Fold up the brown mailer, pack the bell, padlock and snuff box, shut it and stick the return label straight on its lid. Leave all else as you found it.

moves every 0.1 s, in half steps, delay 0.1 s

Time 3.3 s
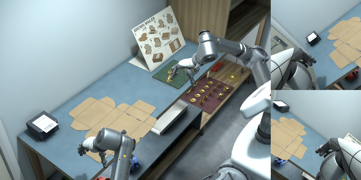C540 R551761574500600500422500563104t509490633i525612635m507613635r489613631e644742594 L450785476500600500578500437104t509510633i525388635m506387635r489387631e477779383

R502520498e494532501 L502520498e495530505
hold
hold
hold
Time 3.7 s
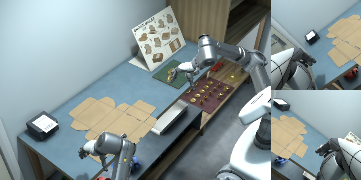C540 R551764574500600500422500563104t509490633i525612635m507613635r489613631e644746594 L450788476500600500578500437104t509510633i525388635m506387635r489387631e476782384

hold
hold
L500498498
Rr499489501
Rr499455493
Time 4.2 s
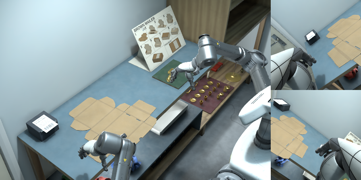C540 R551764574500600500422500563104t509490633i525612635m507613635r488611632e644746594 L450788476500600500578500437104t509510633i525388635m506387635r489387631e476782384

Ri501500500r500437468
Rr501447444
Rr502476450
hold
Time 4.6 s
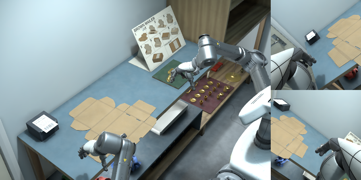C540 R551764574500600500422500563104t509490633i526612635m507613635r489543580e644746594 L450788476500600500578500437104t509510633i525388635m506387635r489387631e476782384

Rr500500492
Rr500500498
hold
Lr500511501
Lr499545493
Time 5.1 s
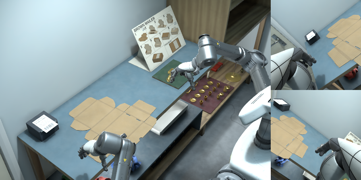C540 R551764574500600500422500563104t509490633i526612635m507613635r489543572e644746594 L450788476500600500578500437104t509510633i525388635m506387635r489389632e476782384

Li501500500r499563468
Lr500553443
Lr501524450
hold
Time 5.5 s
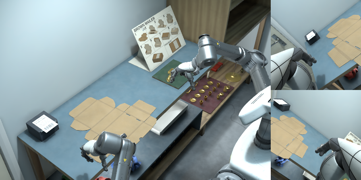C540 R551764574500600500422500563104t509490633i526612635m507613635r489543572e644746594 L450788476500600500578500437104t509510633i526388635m506387635r488457579e476782383

Lr501500492
hold
hold
R499500494496502501500
R494504487489504504500e494506501
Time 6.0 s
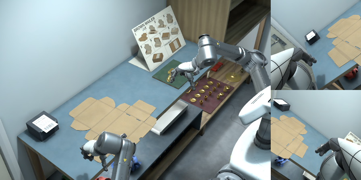C540 R551764574500600500422500563104t509490633i526612635m507613635r489543572e643746594 L450788476500600500578500437104t509510633i526388635m506387635r489457571e476782384

R487508480483506507500e496504499
R480510472476510510500e492510501
R476512465469514513500e493514503
R471514458461516513500e492514501
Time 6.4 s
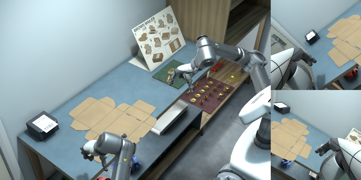C540 R548766569494599485426506567104t509490633i526612635m507613635r489543572e642747594 L450788476500600500578500437104t509510633i526388635m506387635r489457571e476782383

R468514450451520514500e494516501
R463510445443526514500e488520500
R459506444435532513500e486526500
R457504442427536510500e490528500
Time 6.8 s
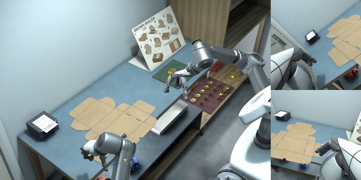C540 R539768557480586454437525573104t509490633i526612635m507613635r489543572e640751594 L450788476500600500578500437104t509510633i526388635m506387635r489457571e476782383

R455498443419542508500e488524498
R452492447412548503500e488526498
R451488455405552498500e490528498
R447486464398556490500e486532498
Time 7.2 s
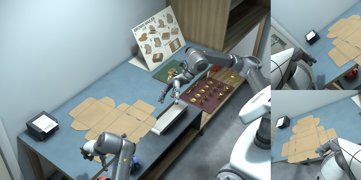C540 R528766545457548423458565563104t509490633i526612635m507613635r489543572e638755594 L450788476500600500578500437104t509510633i526388635m506387635r489457571e476782383

R445486478393558483500e488534498
R443486492386560478500e487536496
R440492506379564471500e483546493
R432502519364566466500e481554491
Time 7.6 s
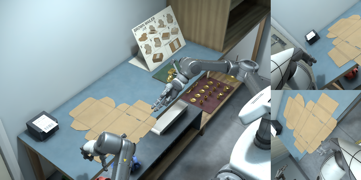C540 R515761541427495432486599508104t509490633i526612635m507613635r489543572e635762593 L450788476500600500578500437104t509510633i526388635m506387635r489457571e476782383

R419516533346566465500e476570486
R409540555339566466500e472590477
R409568578347568469500e469596470
R420584600359572469500e469588468
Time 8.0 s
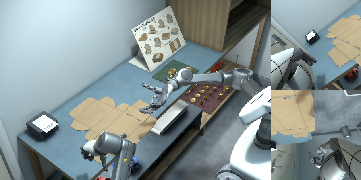C540 R496765553403476494491556418104t509490633i526612635m506613635r489543572e629777589 L450788476500600500578500437104t509510633i526388635m506387635r489457571e476782383

R432580620371576471500
R444554634382578475500
R459530639394578479500e457510488
R475518632400576480500e455496492
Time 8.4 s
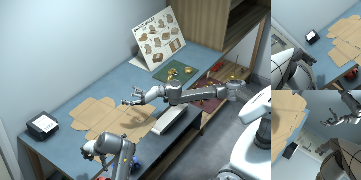C540 R482781581416518550447480418104t509490633i526612635m506613635r489543572e622785585 L450788476500600500578500437104t509510633i526388635m506387635r489457571e476782383

R491526612406572480500
R503536590412570479500
R513544565419566478500
R521548540425560479500
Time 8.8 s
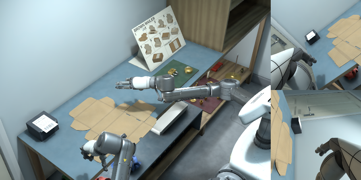C540 R481790603451567556414454478104t509490633i526612635m506613635r489543572e613782585 L450788476500600500578500437104t509510633i526388635m506387635r489457571e476782383

R526546523431554478500e460482495
R530542505437548475500e462476497
R532536493446544474500e464478496
R531532483454538476500e467484494
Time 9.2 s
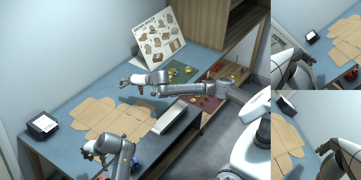C540 R488801606480594528409472531104t509490633i526612635m506613635r489543572e607778584 L450788476500600500578500437104t509510633i526388635m506387635r489457571e476782383

R528526479461532477500e470482495
R526518478469526478500
R522512479475520481500
R519508483480516486500
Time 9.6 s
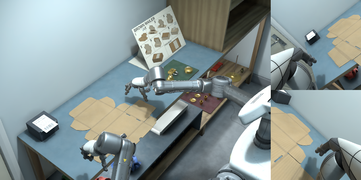C540 R494807601499600505417497555104t509490633i526612635m506613635r489543572e603776583 L450788476500600500578500437104t509510633i526388635m506387635r489457571e476782383

R515504486488510490500
R510500492493506493500
hold
R502498498
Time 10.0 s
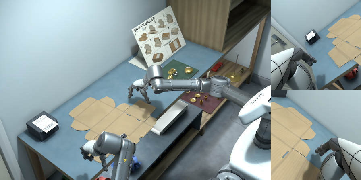C540 R496808599506600496421507560104t509490633i526612635m506613635r489543572e601775583 L450788476500600500578500437104t509510633i526388635m506387635r489457571e476782383

hold
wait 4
R504496499
hold
hold
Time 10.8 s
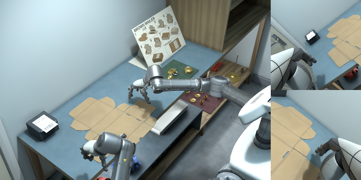C540 R497808598506600496421507560104t509490633i526612635m506613635r489543572e602775583 L450788476500600500578500437104t509510633i526388635m506387635r489457571e476782383

hold
L492514533498502500500t500499500i500501500m500501500
L482530566498504498500t500498501i500502501m500502500
R502500502 L475538585498506498500
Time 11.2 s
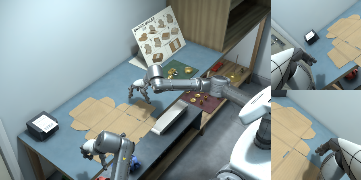C540 R497808598506600496421507560104t509490633i526612635m506613635r489543572e602775583 L448791483501600499577498436104t509509633i526389635m506388635r489457571e475783389

L475538585498506498500t500498500i500502500
L477536583498506500500t500496501i500502500m500501500
L478536581498506500500t500491502i500504501m500504500r500499498
L478536581500506500500t500500501i500501500m500502500r500499500
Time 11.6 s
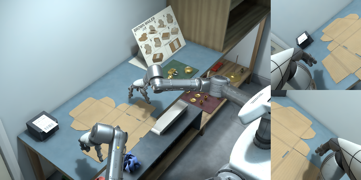C540 R497808599506600496421507560104t509490633i526612635m506613635r489543572e602775583 L442799500504600496574495433098t509505634i526392636m506390635r489457571e474785405

L477536583500506500500t499501500i500502500
L475536583500506500500t499495501i500505501m500504501r500500499
L476534577500506500500t500502499i500499500m500501500r500501500
L487520549t499501500i500499500
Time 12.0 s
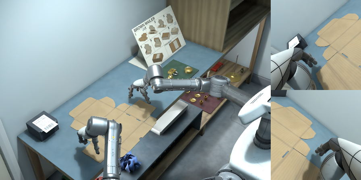C540 R497808599506600496421507560104t509490633i526612635m506613635r489543572e602775583 L437807517506600495570492429091t510502635i526395636m506394636r489456570e476785421

L497506518t499495501i500503500m500504500r500500499
L502498500502500502500t500502499i500499499m500499500r500500501
Lt499500500i500499500m500501500r500500501
R502502498t501504501i500498501m500498500 L502500498t499506498i500497499m500497499
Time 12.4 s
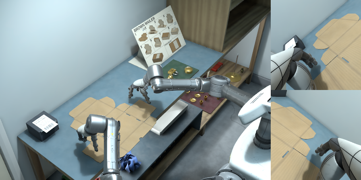C540 R497808598506600496421507560104t509490633i526612635m506613635r489543572e602775583 L436808519505600495570493429094t510504635i526394636m506394636r489457571e476785423

R502520498t501505501i500495501m500495500 L502518498t499502499m500499500
R502538498i500495500 L502538498t500496500i500503500m500502500r500500499
R503548496t500507501i500499500r500500499 L503548496t500499500i500499500m500499500r501500500
R507544497t500500499i500507498 L505546497r501500500
